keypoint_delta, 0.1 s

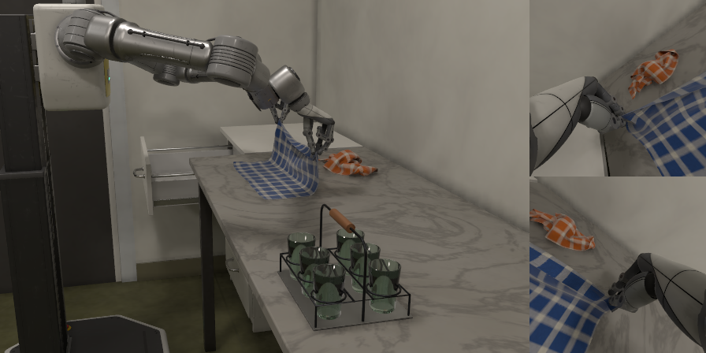R 156 383 1704, 0 100 0, 97 0 25, 0, tips 17 40 135, 26 54 136, 6 53 135, -11 46 60. L 51 361 2099, 0 100 0, -97 0 -25, 0, tips 17 -43 135, 26 -53 135, 8 -52 136, -11 -47 61. Base. Camera 1319, 0 26 96, 100 0 0

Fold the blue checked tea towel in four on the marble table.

R481504492499499497499500497t502518494i498493497m500493496r500500500 L477506490t501483494i497508497m498507496r500501500 B500500500
